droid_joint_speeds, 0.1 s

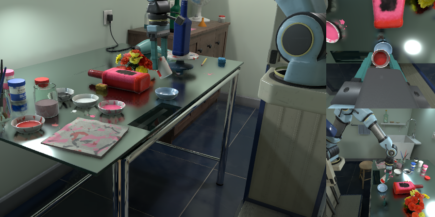R joints 111 33 3 107 -5 45 -9, 1 -595 120, 0 9 -100, -100 9 1, 46. Torso joints 612. Camera 980 -92 399, -83 -41 -37, -46 89 5

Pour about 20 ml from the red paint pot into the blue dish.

[-0.03, 0.20, -0.11, 0.03, -0.08, 0.30, 0.00, 0.45, 0.000]
